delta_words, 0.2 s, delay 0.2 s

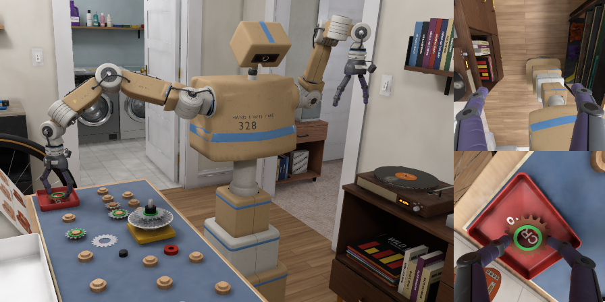R -581 633 1425, 0 100 0, 96 0 -28, 56, tips 0 -37 146, 0 35 147. L 453 266 1495, 0 100 0, -87 0 -50, 126, tips 0 75 146, 0 -74 147. Base. Camera 1540, 1 30 95, 100 -5 0

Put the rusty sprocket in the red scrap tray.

R right 2 down 18 tipaway 0 close 15t500511499i500486497 L right 0 tipaway 0 B500500500
